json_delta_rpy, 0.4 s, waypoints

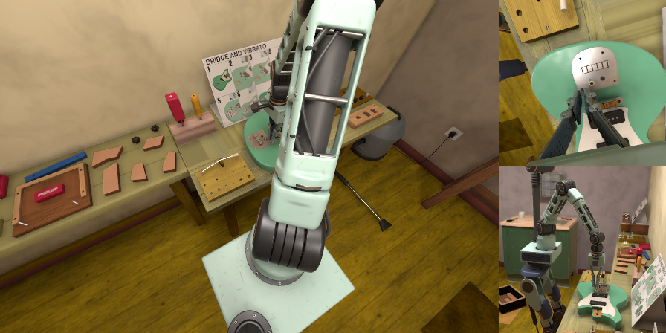R 413 -250 62, 0 0 -100, 100 0 0, 7. Base. Camera -18 101 669, 48 -27 -83, -49 -87 0

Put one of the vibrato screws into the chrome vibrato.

{"arm": {"position": {"x": -0.1, "y": -0.3, "z": -9.4}, "rotation": {"roll": 0.0, "pitch": 0.0, "yaw": -0.3}, "grip": 0.00}, "base": {"forward": 0.3, "left": 0.2, "turn_left": 0.0}}
